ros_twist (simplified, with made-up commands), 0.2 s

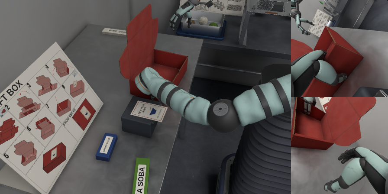R 552 -289 944, 0 0 -100, 84 55 0, 65, tips 13 0 104, 18 78 105, 3 78 105. L 580 91 824, 20 -10 -98, 11 99 -8, 5, tips 13 -30 104, 17 -47 105, 3 -48 105. Base. Camera 366 887 1556, 22 -71 -67, -96 -29 -1

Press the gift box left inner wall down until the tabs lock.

right_twist: {linear: {x: 0.000, y: 0.000, z: 0.000}, angular: {x: 0.00, y: 0.00, z: 0.00}}
right_gripper: {position: 0.065}
right_thumb: {thumb_x: 0.000, thumb_y: 0.000, thumb_z: 0.000}
right_index: {index_x: 0.000, index_y: 0.000, index_z: 0.000}
right_middle: {middle_x: 0.000, middle_y: 0.000, middle_z: 0.000}
left_twist: {linear: {x: -0.031, y: -0.045, z: 0.002}, angular: {x: -0.03, y: -0.02, z: 0.25}}
left_gripper: {position: 0.000}
left_thumb: {thumb_x: 0.000, thumb_y: 0.000, thumb_z: 0.000}
left_index: {index_x: 0.000, index_y: 0.000, index_z: 0.000}
left_middle: {middle_x: 0.000, middle_y: 0.000, middle_z: 0.000}
cmd_vel: {linear: {x: 0.000, y: 0.000}, angular: {z: 0.00}}
